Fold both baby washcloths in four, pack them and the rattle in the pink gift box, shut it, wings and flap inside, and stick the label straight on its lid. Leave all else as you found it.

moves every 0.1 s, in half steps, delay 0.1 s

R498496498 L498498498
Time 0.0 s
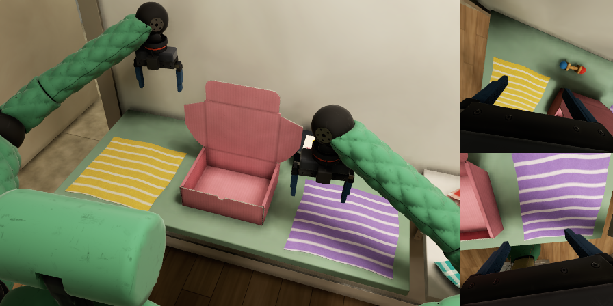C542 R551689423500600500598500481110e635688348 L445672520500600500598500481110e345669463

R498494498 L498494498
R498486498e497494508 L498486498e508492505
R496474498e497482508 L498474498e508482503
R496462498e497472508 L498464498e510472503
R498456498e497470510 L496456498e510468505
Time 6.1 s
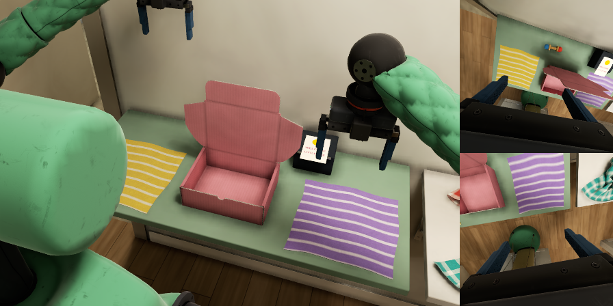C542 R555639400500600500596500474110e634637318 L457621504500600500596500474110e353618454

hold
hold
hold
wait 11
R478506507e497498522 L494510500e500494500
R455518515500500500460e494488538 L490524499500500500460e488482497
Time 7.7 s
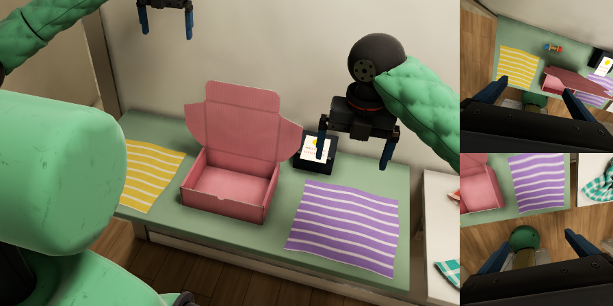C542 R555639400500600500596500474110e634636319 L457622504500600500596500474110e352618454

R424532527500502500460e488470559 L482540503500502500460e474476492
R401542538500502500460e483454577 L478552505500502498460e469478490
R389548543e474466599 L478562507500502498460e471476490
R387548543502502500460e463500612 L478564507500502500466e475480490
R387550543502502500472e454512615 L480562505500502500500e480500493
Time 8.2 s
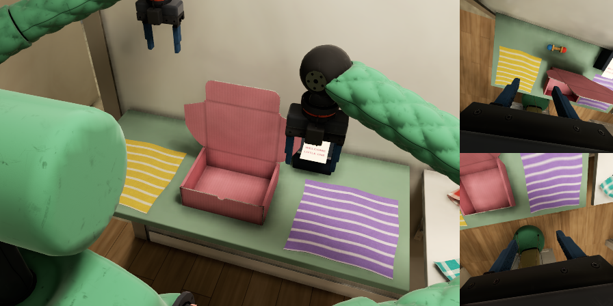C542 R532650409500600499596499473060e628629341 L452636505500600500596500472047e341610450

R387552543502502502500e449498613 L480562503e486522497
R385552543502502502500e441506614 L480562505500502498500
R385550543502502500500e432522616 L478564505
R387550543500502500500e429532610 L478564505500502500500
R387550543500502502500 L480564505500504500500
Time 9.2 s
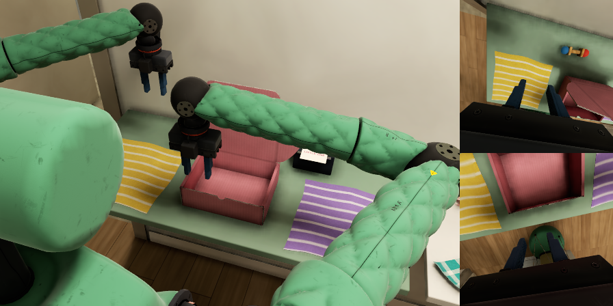C542 R471679433501600500595499469042e586639395 L441672509500600500595500468042e331626447

R391550543502504502500e404534566 L482562505500502500500
R393550541 L484562503500502500500
R391552543 L484562503
R389552543500502500500 L482566505500502500500
R391550543 L482562505
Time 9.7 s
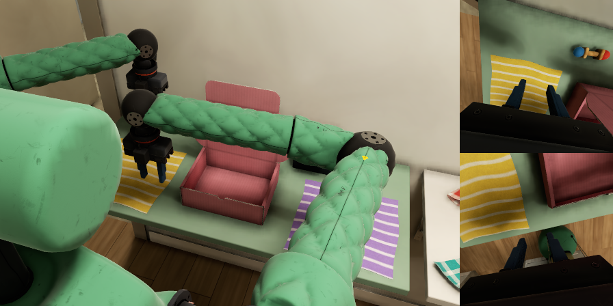C542 R441694444501600500594499467042e558648411 L436690511500600500594500467042e328634445

R389552543502502502500e389534539 L482564505502502500500
R393552543e392530533 L484562503502504500500
R405554536502502502500e398530525 L486564503
R428554529 L490562501
R457548517 L496552500
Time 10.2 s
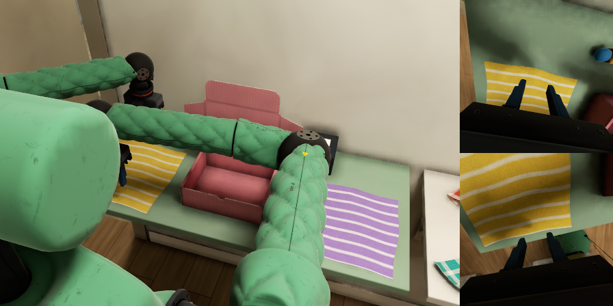C542 R413709455501600499594499465042e532655419 L431709513500600500594500465042e326642443

R484534507 L500536500
R498516502 L502516498
R502504498 L500502496
hold
hold
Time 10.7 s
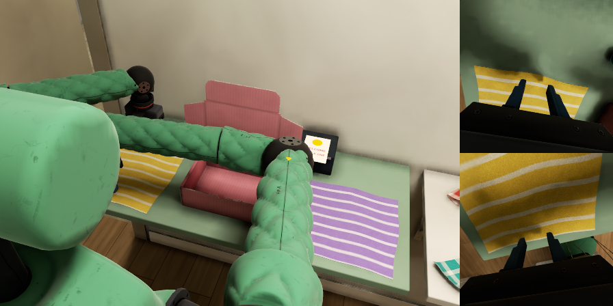C542 R409716457500600500594500465042e529658419 L431716513500600500594500465042e326644443

hold
L502496498
R502496496 L504494496
R502494496 L504492496
R502494496
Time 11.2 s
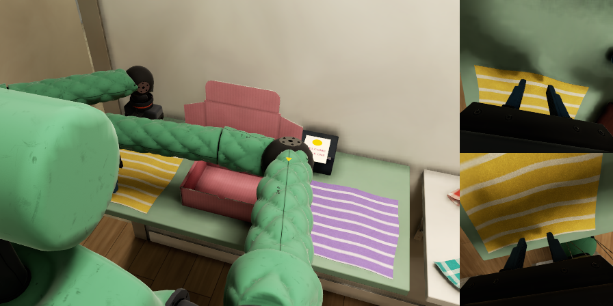C542 R409716457500600500594500465042e529658419 L431716513500600500594500465042e326644443

hold
hold
R502504498 L500504498
R502514496 L500514498
R502524496 L500524496
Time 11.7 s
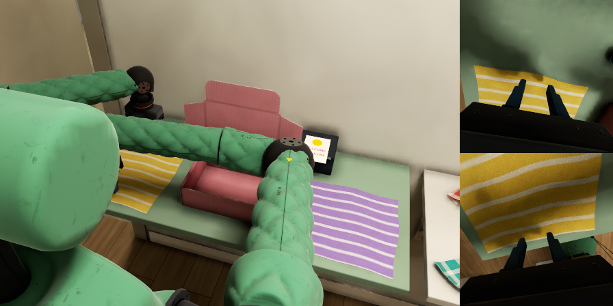C542 R409717456500600500594500465042e530659418 L431717513500600500594500465042e326645443

R502528496 L500528496
R502522496 L500522498
R502512496 L502512498
hold
hold
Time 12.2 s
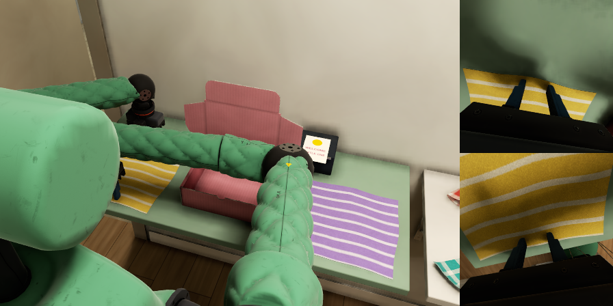C542 R410723456500600500594500465042e530662418 L431723513500600500594500465042e327648443

hold
hold
hold
L498496498
hold
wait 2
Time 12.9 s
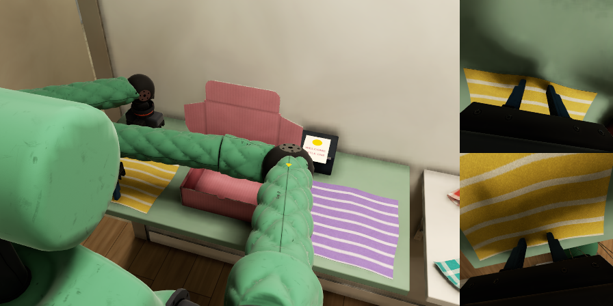C542 R410723456500600500594500465042e530662418 L430723513500600500594500465042e327647442

R502498498 L502498498
R502500498 L502502498
R500502498 L500504498
R500504498 L500502498
R500504498 L500502498
R502502498 L500504496
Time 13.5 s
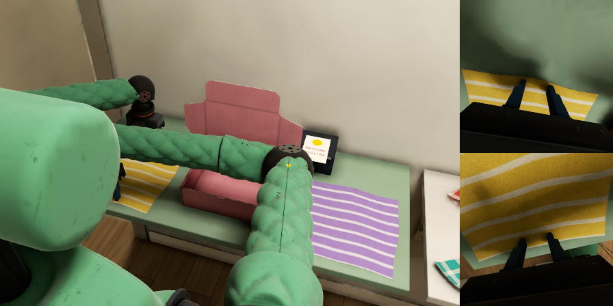C542 R410724456500600500594500465042e530662417 L430724513500600500594500465042e327648442

R502504498500500500490 L500504498500500500490
R502504498500500500490 L500504498498500500490
R502502498500500500490 L500504498498500500490
R502504498500500500490 L500504498500500500490
R502504498500500500490 L502502496500500500490
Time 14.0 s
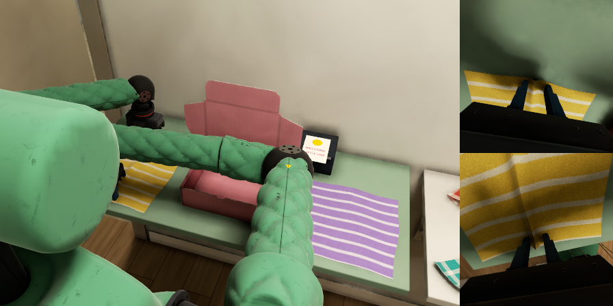C542 R410724456500600500594500465023e530662417 L430724513500600500594500465032e327648442

R502502498500500500490 L502502496500500500490
R502502498502500500491 L502504496500500500490
R502502498502500500493 L500504498500500500490
L500502498500500500493
L500502496500500500495
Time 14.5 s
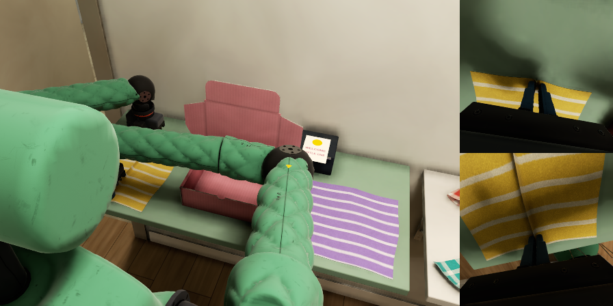C542 R410724456500600500594500465004e530662417 L430724513500600500594500465010e327648442

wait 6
L502504496
hold
hold
L502502496
hold
hold
hold
hold
L500504496
hold
hold
L502502496
R502504498
hold
R502502498 L500504498
hold
hold
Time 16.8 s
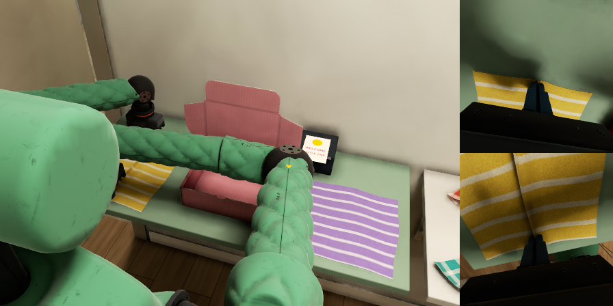C542 R410724456500600500594500465004e530663417 L430724513500600500594500465003e327648442

L500502496
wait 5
L502504498
hold
hold
R502504498 L500502496
hold
hold
R502502498 L500504496
hold
hold
hold
L500502498
hold
hold
R502486498 L500486496
R502466498 L502466496
R502436496500500498495 L504434496
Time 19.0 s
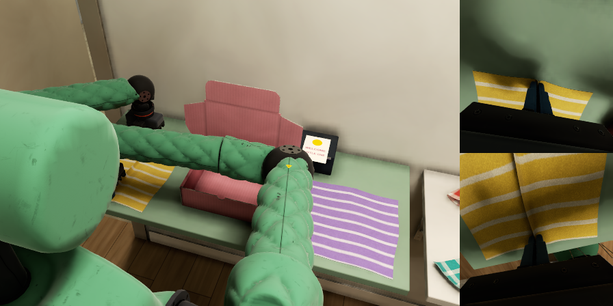C542 R410723456500600500594500465003e530662417 L430723513500600500594500465003e327648442

R507412492 L506410494
R515398489500500500500e511452509 L515396491e513462513
R525398488e522454505 L527398488
R535398486e528456502 L539396486
R539414482e532464498 L541414483
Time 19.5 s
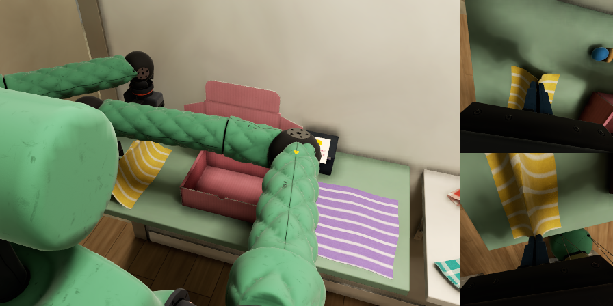C542 R413701455500600501594500465003e534651419 L433701512501600500594500465003e326639444

R539446482 L539446482
R535484484 L535484484
R512522493 L512524493
R486550505 L486550503
R459566513 L459566513
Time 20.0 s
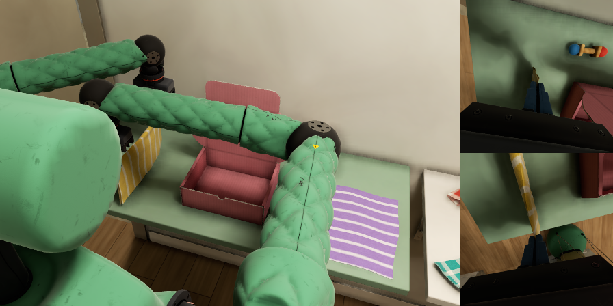C542 R420693452500600500594500465003e540649418 L441693509500600500594500465003e330637446

R447568517 L447566519
R441566520e437534508 L439566520e481528489
R440564522e433532508 L439562520e483524489
R440558522e430532505 L441556520e485526489
R440554522e428532503 L440556522e487528489
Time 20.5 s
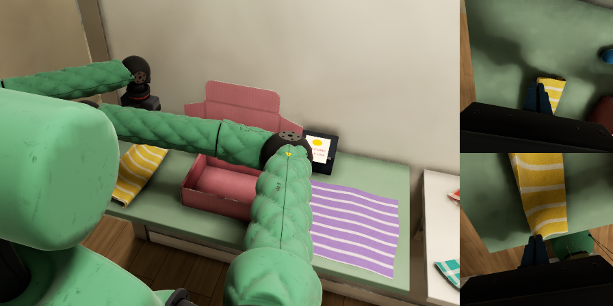C542 R407710457501600500594499465003e527655420 L428710514501600500594499465003e324642442

R441544520e428526503 L440544522
R445534520 L445534518
R457518515 L457516515
R471506508 L473504508
R488498503 L488498503
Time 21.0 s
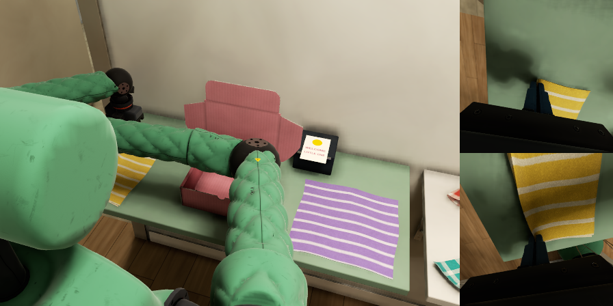C542 R391722463501600500594499465003e509661421 L412721520501600500594499465003e317646437

R498496498500500502523 L498498500500500502522
hold
hold
hold
hold
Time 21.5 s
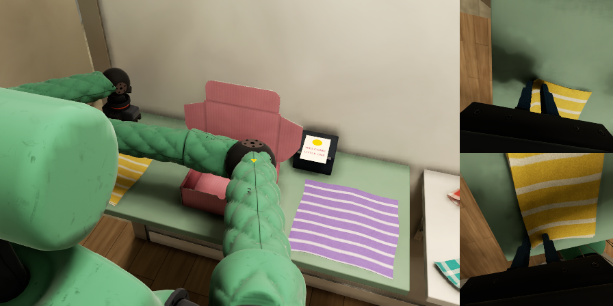C542 R390722464500600500594500465026e509661421 L411722520500600500594500465025e317646437

hold
hold
hold
hold
R502484498502498500500 L500482496500502500500
R506472498502492500521 L500470496500508500521
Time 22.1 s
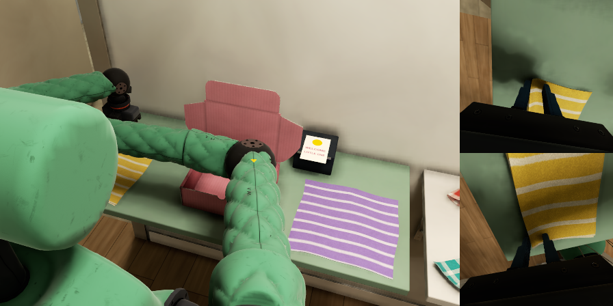C542 R390721464500600500594500465026e509660421 L411721520500600500593500464025e316646437

R520464497500472500500 L497464492500526500500
R536466496500452500500 L495466486500548500500
R552474497500432500500e538472502 L491474481500570500500e492490499
R562484498500416498500e546472501 L489484479500584500500e490490497
R562490498500412498500e546480497 L487490477500586500500e490496495
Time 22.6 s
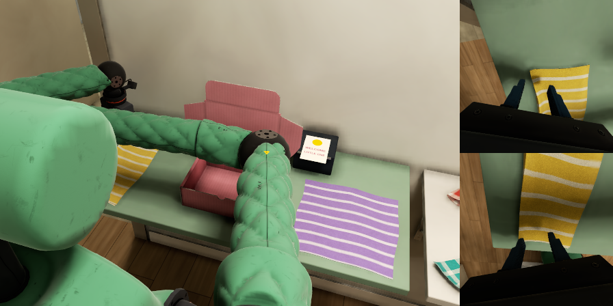C542 R399714464500600501600500506047e517655422 L409714517500600500571500430046e314643436

R564490498498410500500e548482495 L487488477500590500500e488498493
R562490498498412500500e549482493 L485488477500588500500e490498495
R564492502500414500500e547484493 L486492473500588500500e488498493
R555496518500426500500 L485496459500574500500
R548500539500440500500 L482500443500560500500
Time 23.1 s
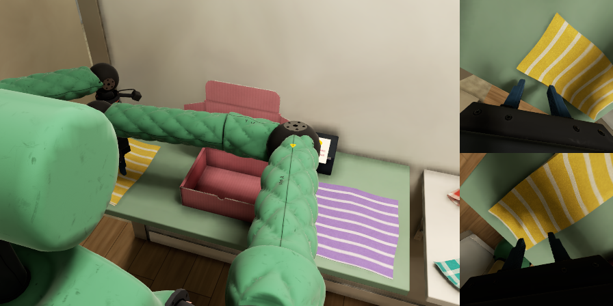C542 R417713466500600500559500581047e534647420 L404713510500600500491500400046e306639431

R534504556500458500500 L476504430500542500500
R530508568500470498500 L475508422500528500500
R520506557500482498500 L480506435500518500500
R515502541500488500500e480502505 L487504453500512500500
R509500519e486500503 L496500476498506500500
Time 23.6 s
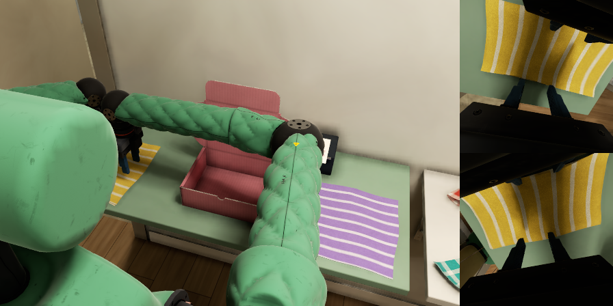C542 R423715481500600500536500593047e534646420 L399715493500600501466501406046e296640423

R506498504
hold
hold
hold
hold
R498496496
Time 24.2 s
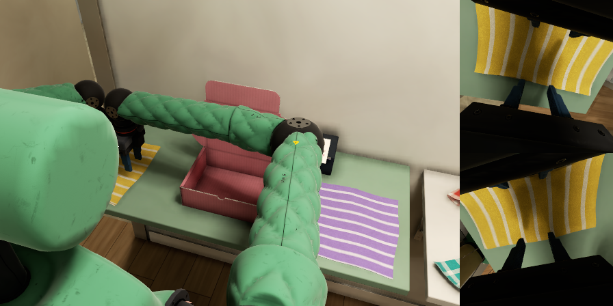C542 R424715482500600500535500594047e534646420 L399715492500600500465500406046e295640423

hold
hold
hold
R502506496500498500500 L504504496
R504514494500496500500 L508514495502498500500
R506524494502496500500 L510524493502496500500e515512511
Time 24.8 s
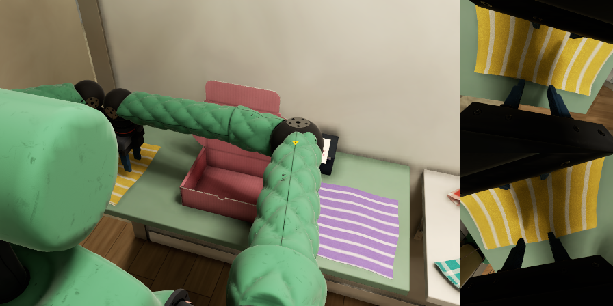C542 R423716481500600500534500594047e534647420 L399716492500600500465500406046e296641423

R506526496502496500500 L510526493502496500500e515512511
R506524496500496500500 L508522495e515512511
R502518496 L504518496500498500500
R500512496 L502512498
R500506498 L502506498
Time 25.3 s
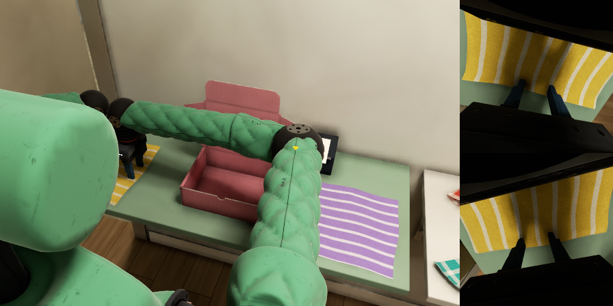C542 R424723481500600500532500595047e534650420 L401723491500600500468500405046e297642424

hold
R500502498500500502494 L500502498500500500495
hold
R502502498500502500490 L502502498500502500490
hold
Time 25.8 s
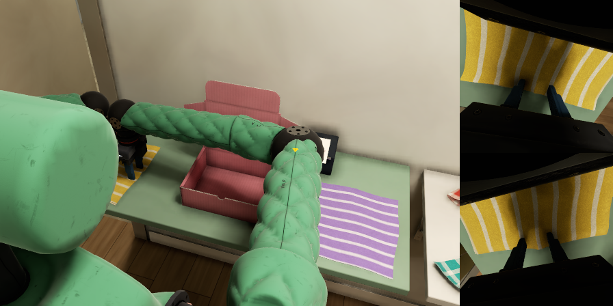C542 R424723481500600500532500595037e534651419 L401724491500600500468500405036e297642424

R502502498502502500494 L500502498500502500495
hold
R502502498500502500495 L500500498500502500495
hold
R500502498500502500495 L502502498500502500495
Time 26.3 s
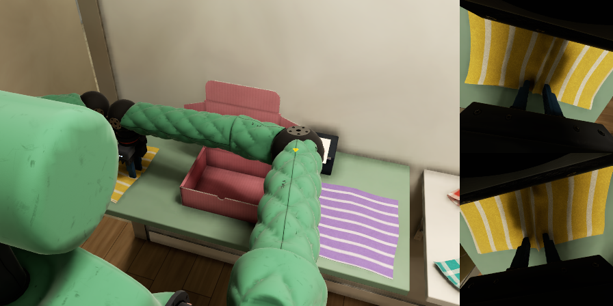C542 R424723481500600500533500594027e534651419 L401724491500600500466500406027e297642424

hold
R502502496500502500495 L500502496500502500494
hold
R502502498500502500494 L502502496502502500494
hold
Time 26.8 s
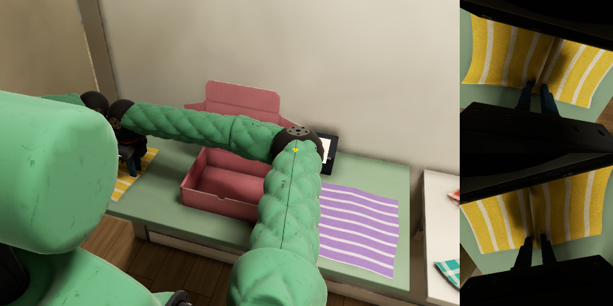C542 R424723481500600500534500594013e534651419 L401723491500600500465500406014e297642424

R502502498500502500500 L500502498
R502502498500502500494 L500502498500500500493
R502502498500502500494 L500502498500500500493
hold
hold
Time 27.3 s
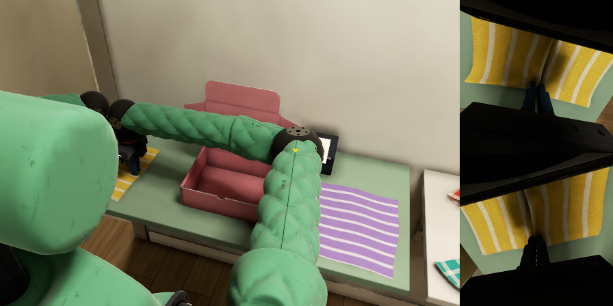C542 R424723481500600500536500593004e534651419 L401723491500600501464501407006e297642424

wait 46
R502500498 L500502498
R502490498 L500492498
R502476498502500500495 L500478498
R500462496 L502464498500500500495
R500458494 L502458496
R502472496 L502470494
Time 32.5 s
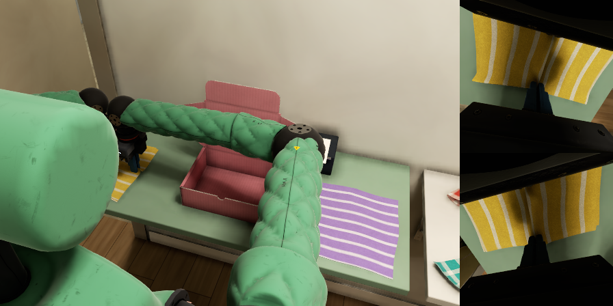C542 R424718481500600501536499593003e535648420 L401719492500600500465500406003e296640423

R502488498 L500488496
hold
hold
hold
hold
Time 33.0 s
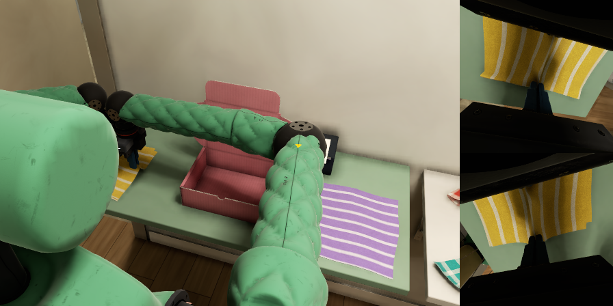C542 R424716481500600501536500593003e535648420 L401716491500600500465500407002e296640423

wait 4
R502498498
hold
R502496498
hold
R500496498500500500530
hold
hold
